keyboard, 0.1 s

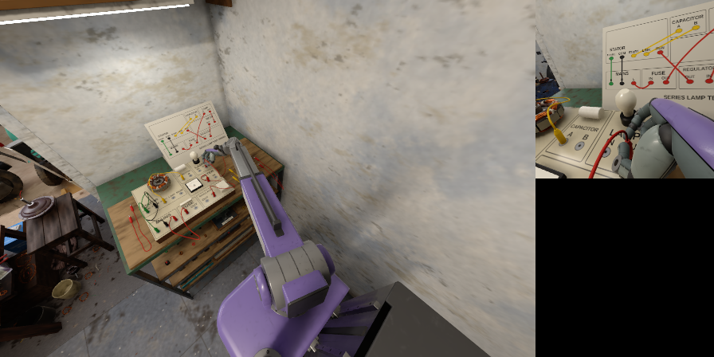R -370 740 736, -55 67 -50, -67 1 74, 0, tips 19 38 104, 20 57 103, 7 33 75, -8 30 69, -17 31 61. Base. Head -42 50. Camera 1673, 0 76 65, 100 0 0

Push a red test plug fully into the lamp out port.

> z5 thumb -1 -2 1 index 0 2 0 middle 0 -1 1 ring 0 0 2 little 0 1 2
